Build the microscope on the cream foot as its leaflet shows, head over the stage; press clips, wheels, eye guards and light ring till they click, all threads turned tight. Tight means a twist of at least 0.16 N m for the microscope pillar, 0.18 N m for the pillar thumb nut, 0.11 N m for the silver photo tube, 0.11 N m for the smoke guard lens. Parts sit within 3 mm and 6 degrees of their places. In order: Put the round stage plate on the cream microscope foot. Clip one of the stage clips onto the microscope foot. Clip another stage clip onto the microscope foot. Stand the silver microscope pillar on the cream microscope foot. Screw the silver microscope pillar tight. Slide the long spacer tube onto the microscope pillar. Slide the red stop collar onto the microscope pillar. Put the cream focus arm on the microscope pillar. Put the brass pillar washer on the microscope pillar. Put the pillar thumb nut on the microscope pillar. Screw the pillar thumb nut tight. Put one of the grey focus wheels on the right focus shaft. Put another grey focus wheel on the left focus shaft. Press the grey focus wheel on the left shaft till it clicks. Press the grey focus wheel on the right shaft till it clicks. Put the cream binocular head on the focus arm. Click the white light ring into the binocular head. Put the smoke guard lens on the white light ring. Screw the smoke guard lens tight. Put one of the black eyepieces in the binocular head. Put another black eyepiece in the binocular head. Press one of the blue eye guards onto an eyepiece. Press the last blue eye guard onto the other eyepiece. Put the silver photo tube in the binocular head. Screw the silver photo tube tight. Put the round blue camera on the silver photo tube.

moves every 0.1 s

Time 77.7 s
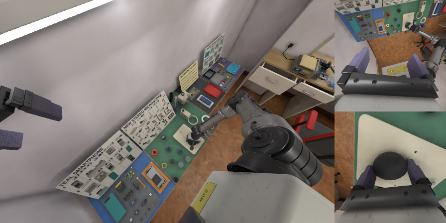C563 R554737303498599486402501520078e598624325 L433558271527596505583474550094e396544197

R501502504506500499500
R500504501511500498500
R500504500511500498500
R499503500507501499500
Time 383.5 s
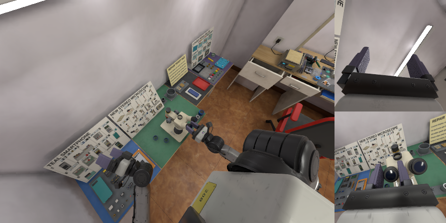C563 R533666312427516567569512572035e624632229 L433629264410484540500407463094e475662168

hold
hold
hold
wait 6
R503500496
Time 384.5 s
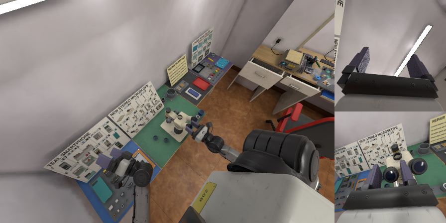C563 R533666312427516567569512572046e624632229 L433629264410484540500407463094e475662168

R508500492
R515500486499500501500
R519500481498500502500e523476501
R516500477493501509500
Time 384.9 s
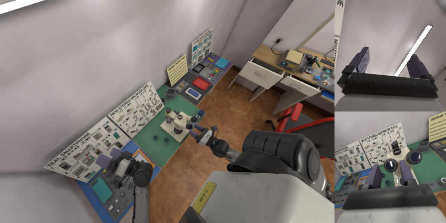C563 R539666305427516567568516571046e629626228 L433629264410484540500407463094e475662168

R510499477487501517500
R500498480480502525500
R493498483475502531510e512495526
R489498485472501534500e507501529
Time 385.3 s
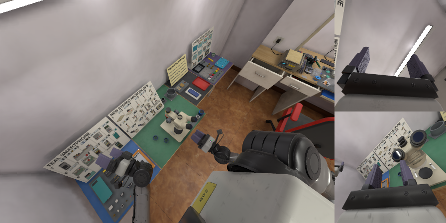C563 R539665298425509565559553561046e637620236 L433628264410484540500407463094e475662168

R488498487471500534500e505503531
R487497489470500533500e502506531
R485498490469499533500e499509529
R483499490469498533500
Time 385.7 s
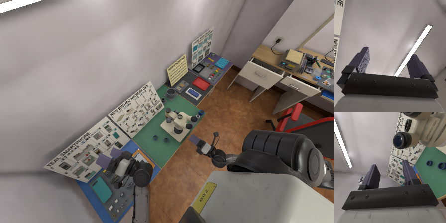C563 R533664292423499563517596522056e638622248 L433628264410484540500407463094e475662168

R482500490468498532500
R481501491467497530500
R481502492465496529500
R480503492464496527500
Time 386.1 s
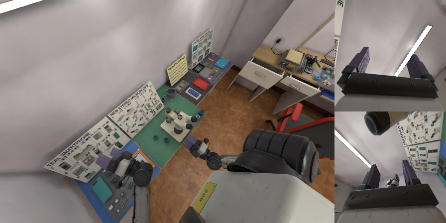C563 R525665288421496561475593474056e634627258 L433628264410484540500407463094e475662168

R479505492463496526500e488513512
R477507492462496524500e487514508
R476509492461496521500e487513507
R476511492459497518500e488513503
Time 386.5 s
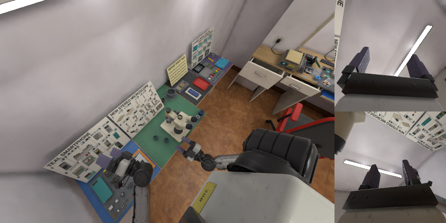C563 R516668285419503558452554430056e629633262 L433628264410484540500407463094e475662168

R476512492458498515500e488513498
R477514493458500512500
R478515494459502509500
R480517494460504505500e485512494
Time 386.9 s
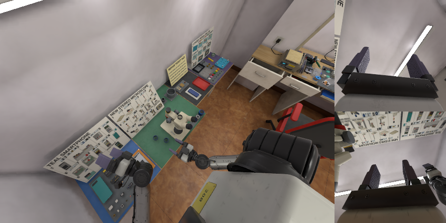C563 R506674282417523551447497416056e623639259 L433628264410484540500407463094e475662168

R481519494462505502500e484513505
R482520496462508499500e481514516
R483523497462511496500e478516520
R484526498461514493500e474517518
